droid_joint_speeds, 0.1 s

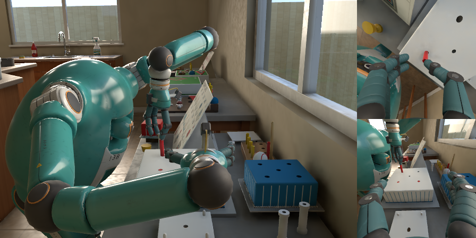R joints 58 66 -4 79 147 -100 15, 475 -262 211, -28 95 -14, 96 28 0, 126, tips 0 -73 145, 12 72 146, -12 71 147. L joints 144 40 -82 122 -60 81 71, 285 -18 170, -9 8 -99, 78 -62 -12, 30, tips 0 24 145, 12 -23 147, -12 -23 147. Torso joints 339. Base. Camera 623 -940 474, -27 93 -26, 96 28 -2

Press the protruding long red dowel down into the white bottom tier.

[0.01, 0.00, -0.01, -0.01, 0.00, 0.00, 0.00, 0.00, 0.000, 0.000, 0.000, 0.000, 0.000, 0.000, 0.000, 0.000, 0.000, -0.10, -0.04, -0.09, 0.05, -0.16, -0.09, 0.04, 0.76, 0.000, 0.000, 0.000, 0.000, 0.000, 0.000, 0.000, 0.000, 0.000, 0.000, 0.000, 0.000, 0.00]
